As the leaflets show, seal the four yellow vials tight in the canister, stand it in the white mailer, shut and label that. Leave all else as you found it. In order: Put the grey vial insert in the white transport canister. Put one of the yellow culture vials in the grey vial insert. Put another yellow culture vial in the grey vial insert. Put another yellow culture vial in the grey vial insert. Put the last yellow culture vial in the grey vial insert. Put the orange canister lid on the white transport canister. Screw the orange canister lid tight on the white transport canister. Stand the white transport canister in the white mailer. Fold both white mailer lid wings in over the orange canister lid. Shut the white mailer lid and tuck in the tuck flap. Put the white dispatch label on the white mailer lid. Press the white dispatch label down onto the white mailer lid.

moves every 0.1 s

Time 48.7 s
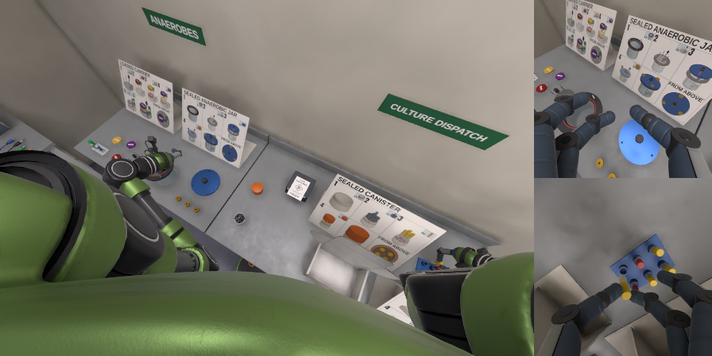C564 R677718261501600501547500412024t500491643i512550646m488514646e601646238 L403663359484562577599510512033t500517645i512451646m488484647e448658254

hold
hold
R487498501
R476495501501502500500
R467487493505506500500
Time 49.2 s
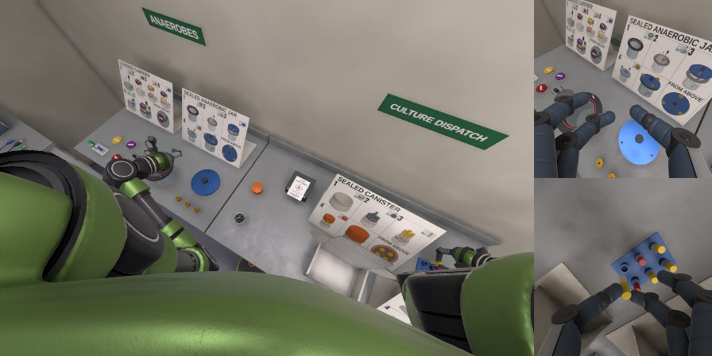C564 R674718261500600501547500412024t500491643i512550646m488514646e598648238 L402663359484562577599510512033t500517645i512451646m488484647e447658254

R467476481509512499500
R477464469512517498500
R486457465513520497500
R480455477509517496500
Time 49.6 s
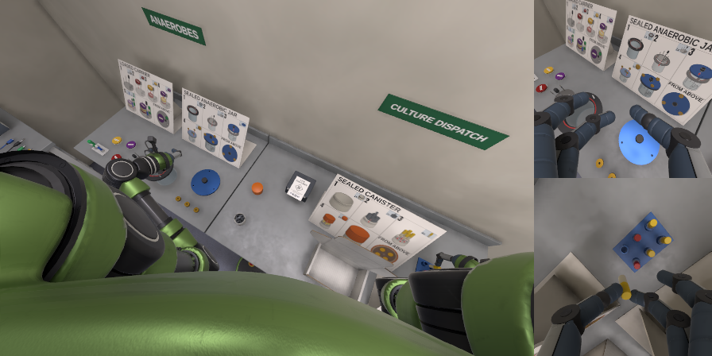C564 R667709255503599511534509406024t500491643i512550646m488514646e585653234 L403663359484562577599510512033t500517645i512451646m488484647e448658254

R467458495504512495500
R450466516498505495500
R440475531494500496500
R434484540491495497500
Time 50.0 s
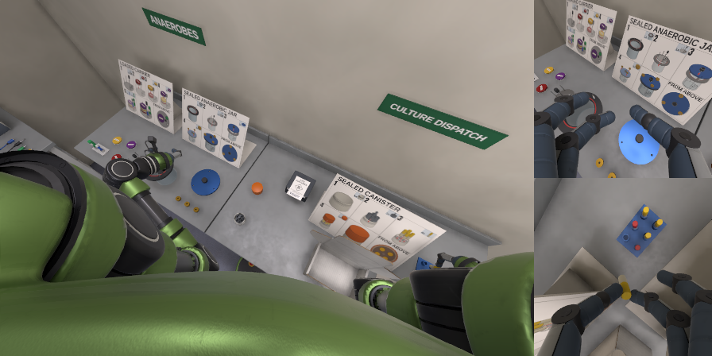C564 R655698256509599512525509404024t500491643i512550646m488514646e569657235 L402663359484562577599510512033t500517645i512451646m488484647e447658255

R433490543490493497500 L499500500
R433494543490491498500
R434496542490491499500
R434498542491490499500
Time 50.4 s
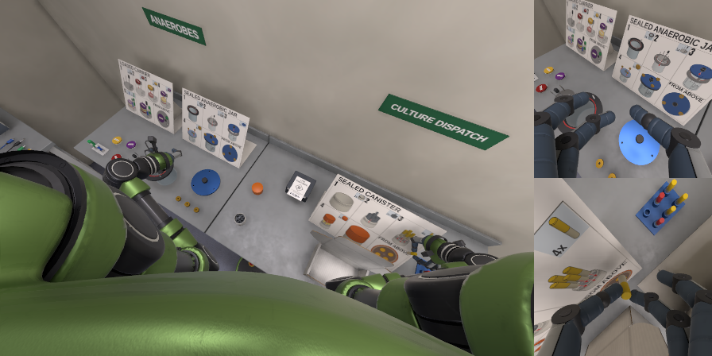C564 R635695269511599501533497406024t500491643i512550646m488514646e553658234 L403663359484562577599510512033t500517645i512451646m488484647e448658254

R434499542491489500500
R433501542491489500500
R433501542491488501500
R432502541492488502500
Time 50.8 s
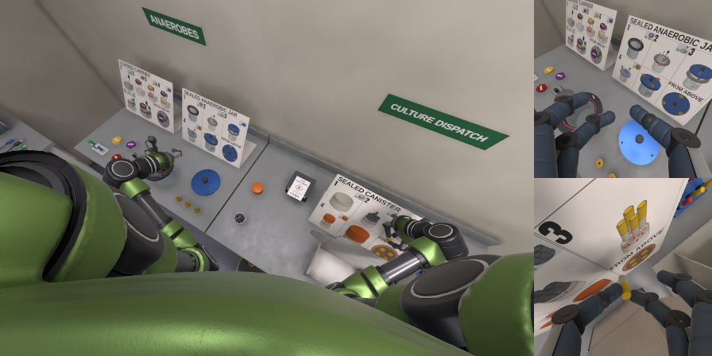C564 R615695283512599492543487411024t500491643i512550646m488514646e544657228 L403663359484562577599510512033t500517645i512451646m488484647e448658254

R432503540492488502500
R431504538493487504500
R431505536494487505500
R430506533495486507500
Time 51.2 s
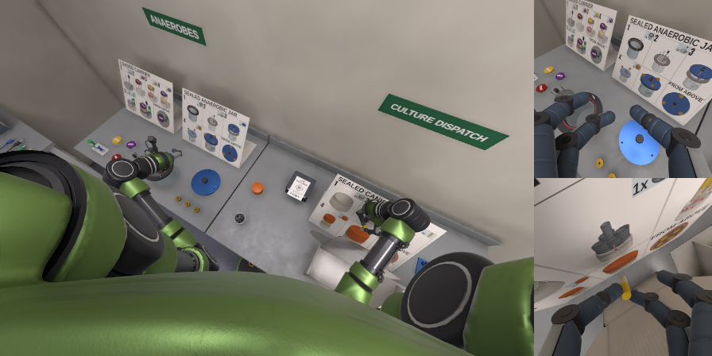C564 R597696293512598486554481418024t500491643i512550646m488514646e546657222 L403663359484562577599510512033t500517645i512451646m488484647e448658254

R429508530496486508500
R427509526498486510500
R426511522500486511500
R425512517502486512500
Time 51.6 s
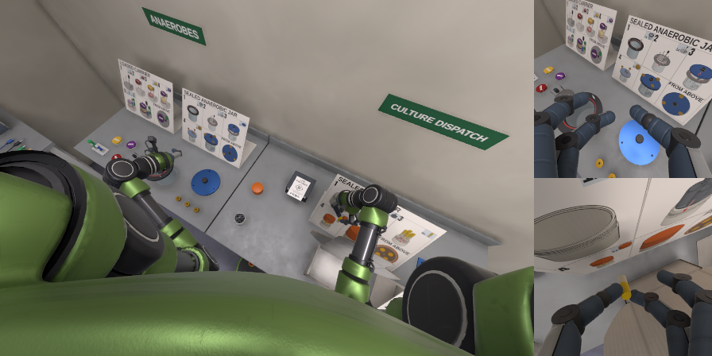C564 R575698303507598483567482427024t500491643i512549646m488514646e550657221 L403663359484562577599510512033t500517645i512451646m488484647e448658254

R424513513503486513500
R423512508504487513500
R423512505504489512500
R423512504505490510500
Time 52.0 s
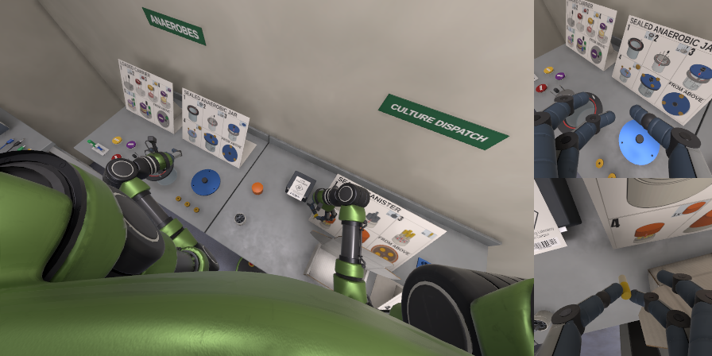C564 R552702307498599485578492438024t500491643i512549646m488514646e554657219 L403663359484562577599510512033t500517645i512451646m488484647e448658254

R423511503505492508500
R422511503506493505500
R422509503505494504500
R421509504505495502500
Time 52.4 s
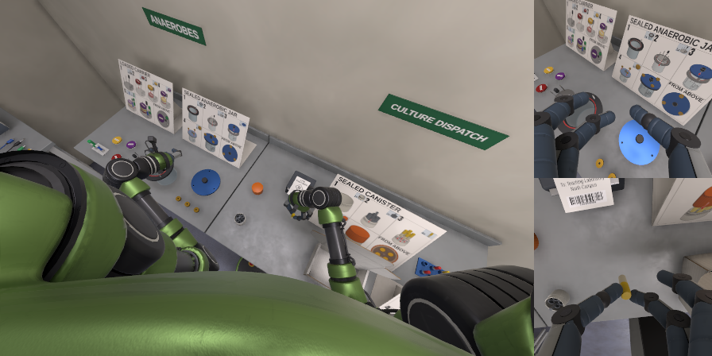C564 R525706309492599490584501445024t500491643i512549646m488514646e558657219 L403663359484562577599510512033t500517645i512451646m488484647e448658254

R421508505505495501500
R421509506505496499500
R421509507505496499500
R420509507504497498500
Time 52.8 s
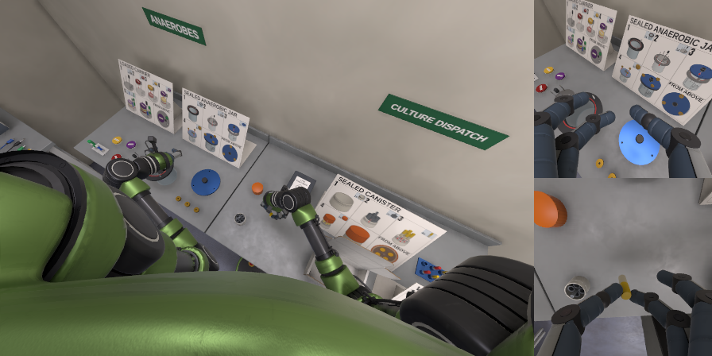C564 R501709311494600494587503450024t500491643i512549646m488514646e559658228 L403663359484562577599510512033t500517645i512451646m488484647e448658254

R421510507504497497500
R423512506504497497500
R429514506504497496500
R443516504503497497500
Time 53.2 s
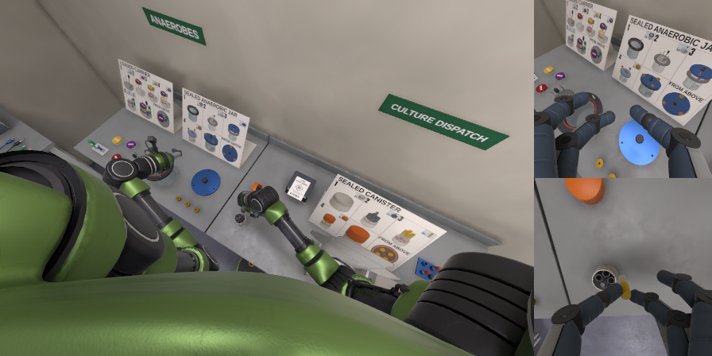C564 R478713313498600498588501453024t500491643i512549646m488514646e551658240 L403663359484562577599510512033t500517645i512451646m488484647e448658254

R459516503503498498500
R477513501
R489507500501499500500
hold
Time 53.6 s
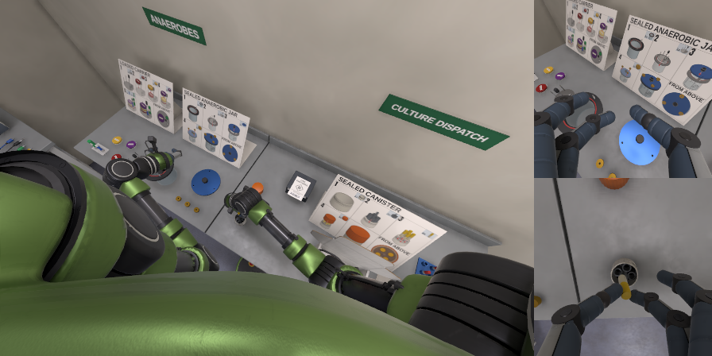C564 R468717314500600500589500455024t500491643i512549646m488514646e545657245 L403663359484562577599510512033t500517645i512451646m488484647e449658254

hold
hold
hold
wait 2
R502500499
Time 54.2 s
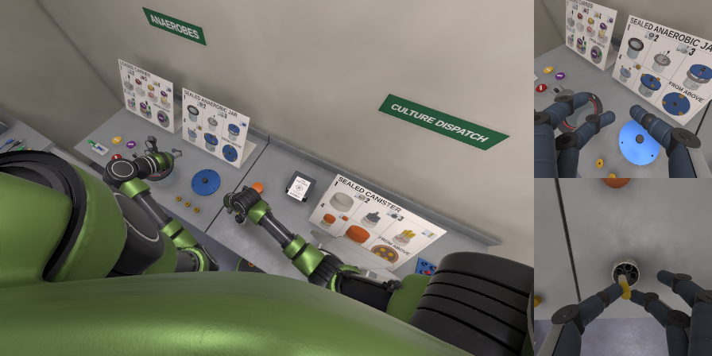C564 R467717314500600500589500455024t500491643i512549646m488514646e545657246 L403663359484562577599510512033t500517645i512451646m488484647e448658254

R503500498
hold
hold
hold
hold
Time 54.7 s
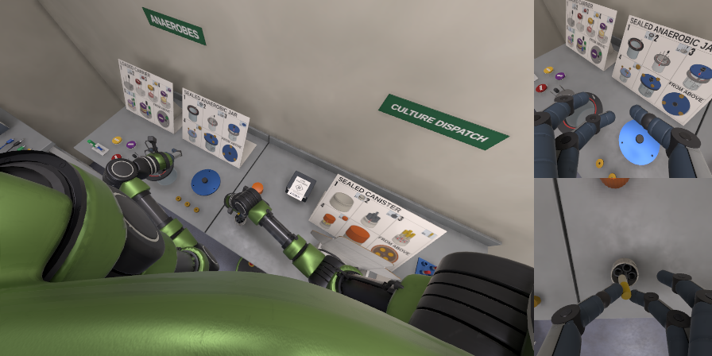C564 R468718314500600500589500455024t500491643i512549646m488514646e545657245 L403663359484562577599510512033t500517645i512451646m488484647e448658254

R503501501497500498500
R504504502494500496500
R506509503491500494500
R505514503491500494500
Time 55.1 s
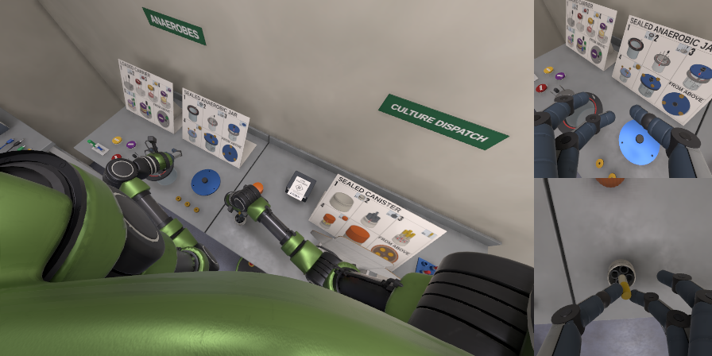C564 R469719315504600494589494455024t500491643i512549646m488514646e543656248 L403663359484562577599510512033t500517645i512451646m488484647e448658254

R504519502493500495500
R503522501
R502523499
R502521499
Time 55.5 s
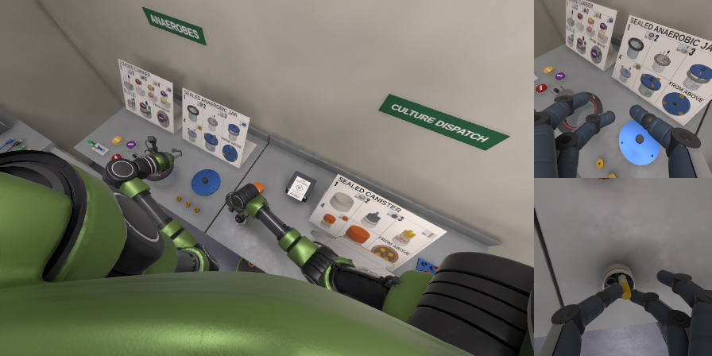C564 R470726315508599489589488456024t500491643i512549646m488514646e540655251 L403663359484562577599510512033t500517645i512451646m488484647e449658254

R501519499
R501517499
R501512499
hold
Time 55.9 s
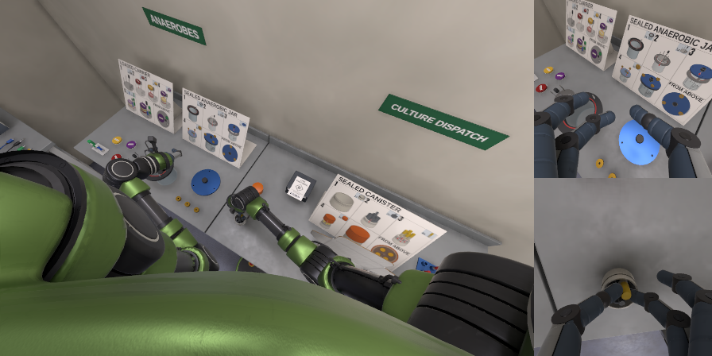C564 R470731315508599489589488456024t500491643i512549646m488514646e539655252 L403663359484562577599510512033t500517645i512451646m488484647e448658254

hold
hold
hold
Rt500497499m500502500
